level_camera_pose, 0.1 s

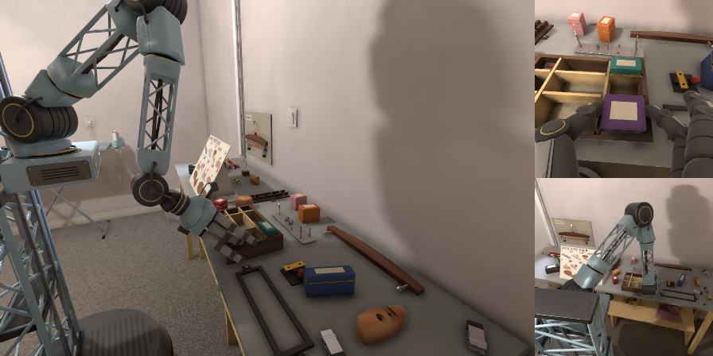R -111 392 693, 68 66 33, 44 -1 -90, 70, tips 0 -48 176, 30 103 172, 0 45 178, -30 103 172. Camera 463, 0 30 95, 100 2 0
R472598423568566533544499410070t500500500i500500500m500500500r500500500

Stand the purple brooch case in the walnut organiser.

R472598423568566533544500410075t500497500m500504500
